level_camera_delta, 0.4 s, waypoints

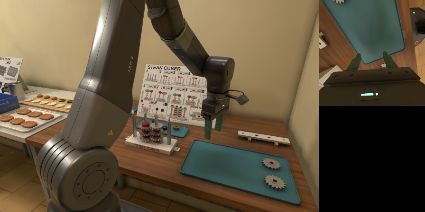R 188 337 599, -1 100 0, -69 0 -73, 66. Base. Camera 443, 0 37 93, 100 1 0

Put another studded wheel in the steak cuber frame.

R640531457500554500500 B500500500
